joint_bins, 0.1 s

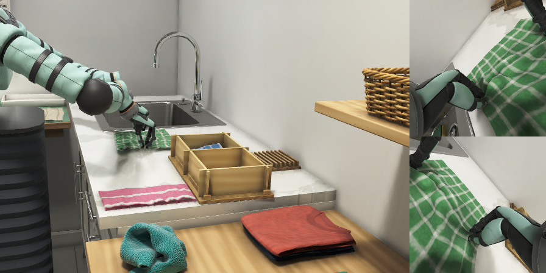R joints 55 32 -72 99 51 -94 114, 473 -55 13, 1 0 -100, 100 -6 1, 0, tips 12 29 105, 18 41 105, 3 41 105. L joints 45 40 -59 101 48 -82 87, 491 122 13, 0 -1 -100, -100 9 0, 0, tips 11 -28 105, 16 -41 105, 4 -40 105. Torso joints 361. Base. Camera 167 -1450 443, 33 90 -27, 94 -34 3

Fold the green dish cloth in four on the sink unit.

128 128 129 129 130 125 130 0 128 128 128 128 128 128 128 128 128 128 128 129 129 129 127 129 0 128 128 128 128 128 128 128 128 128 128 128 128 128
